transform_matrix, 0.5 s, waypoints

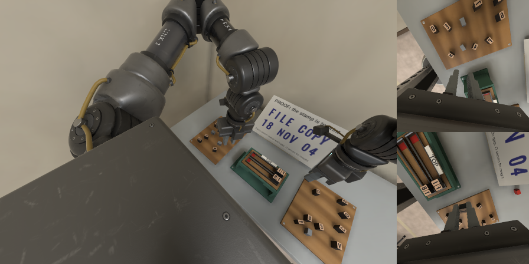R 459 -70 133, 0 0 -100, 99 -12 0, 17. L 367 191 112, 0 0 -100, 86 -51 0, 21. Base. Camera 98 55 550, 38 45 -81, 77 -64 0
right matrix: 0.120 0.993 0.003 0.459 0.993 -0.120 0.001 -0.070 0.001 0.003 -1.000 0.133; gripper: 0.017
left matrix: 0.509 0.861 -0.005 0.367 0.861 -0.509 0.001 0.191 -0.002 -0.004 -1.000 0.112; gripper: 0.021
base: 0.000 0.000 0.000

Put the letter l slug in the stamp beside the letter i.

right matrix: -0.047 0.999 0.000 0.421 0.999 0.047 0.002 0.008 0.002 0.000 -1.000 0.140; gripper: 0.000
left matrix: 0.879 0.477 0.001 0.355 0.477 -0.879 0.002 0.292 0.002 -0.002 -1.000 0.071
